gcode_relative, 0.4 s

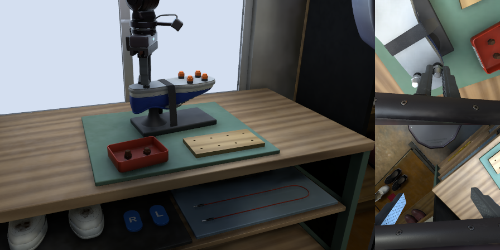R 308 5 380, 0 0 -100, 0 100 0, 110. L 316 585 167, 0 0 -100, -99 -14 0, 15. Base. Camera -504 235 406, 89 25 -39, 28 -96 1

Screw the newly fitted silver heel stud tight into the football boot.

T1 G91 G1 X-0.3 Y0.2 Z0.1
T2 G91 G1 X0.2 Y0.1 Z0.0 A-0.1 B0.0 C1.3 S26.0
